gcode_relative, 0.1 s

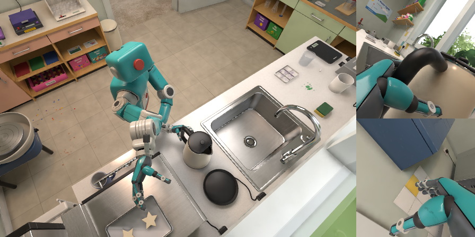R 290 -518 597, 80 -59 -1, -59 -80 -11, 63, tips 10 -8 81, 14 70 82, 3 70 83, -8 70 80, -19 69 68. L 328 -150 137, 71 -70 11, -68 -72 -18, 63, tips 11 7 81, 14 -69 82, 3 -70 83, -8 -70 80, -18 -68 68. Camera 350 -578 1065, -8 49 -87, 99 17 1

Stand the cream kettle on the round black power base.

T1 G91 G1 X8.7 Y23.8 Z-2.3 A-0.1 B0.2 C0.9 S63.4
T2 G91 G1 X-6.4 Y7.9 Z0.5 A0.1 B0.1 C-3.8 S63.4
